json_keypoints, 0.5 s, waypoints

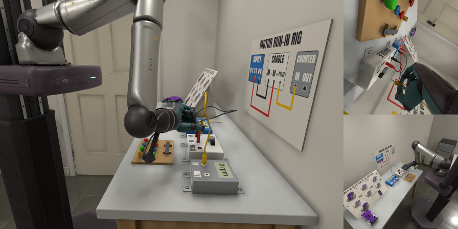R 559 92 116, 86 47 -19, -49 87 -6, 0, tips 18 36 107, 19 55 108, 7 45 63, -10 43 56, -22 42 50. Base. Camera 628 -470 315, -28 92 -28, 95 30 1
{"arm": {"points": [456.1, 35.6, 139.4, 564.2, 83.4, 116.7, 554.5, 100.9, 115.6], "thumb": [18.2, 35.6, 106.6], "index": [18.9, 55.0, 108.0], "middle": [6.8, 44.7, 62.5], "ring": [-10.2, 43.0, 55.6], "little": [-22.4, 42.1, 50.4]}, "base": [0.0, 0.0, 0.000]}

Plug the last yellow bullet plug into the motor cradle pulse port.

{"arm": {"points": [456.5, 37.2, 104.7, 564.7, 84.9, 81.9, 554.9, 102.3, 80.7], "thumb": [19.4, 54.5, 93.6], "index": [23.2, 37.2, 94.5], "middle": [6.8, 44.7, 62.4], "ring": [-10.4, 43.3, 56.3], "little": [-22.0, 42.2, 50.4]}}
